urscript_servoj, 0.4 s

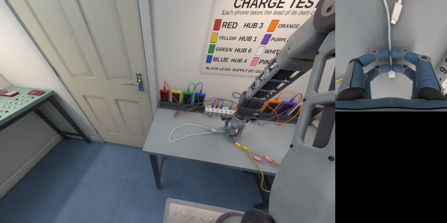R joints 12 35 119 0 21 -15, 750 -107 866, 7 -2 -100, 100 5 7, 0, tips 18 -9 131, 18 5 131, -18 8 130, -18 -8 131. Torso joints 438. Base. Head 9 42. Camera 281 203 1415, 73 11 -67, 15 -99 0
servoj([0.2179, 0.6171, 2.0853, -0.0050, 0.3675, -0.2658])
rq_move(255)
set_thumb([0.018, -0.009, 0.131])
set_index([0.018, 0.005, 0.131])
set_middle([-0.018, 0.008, 0.130])
set_ring([-0.018, -0.008, 0.131])
set_torso([0.438])
set_base([0.000, 0.000, 0.0000])
set_head([0.1510, 0.7399])

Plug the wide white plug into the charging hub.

servoj([0.2342, 0.4966, 2.2349, -0.1093, -0.0354, 0.1590])
set_thumb([0.018, -0.005, 0.128])
set_index([0.018, -0.001, 0.127])
set_middle([-0.018, 0.002, 0.128])
set_ring([-0.018, -0.002, 0.128])
set_base([0.000, 0.000, 0.0001])
set_head([0.1499, 0.7400])
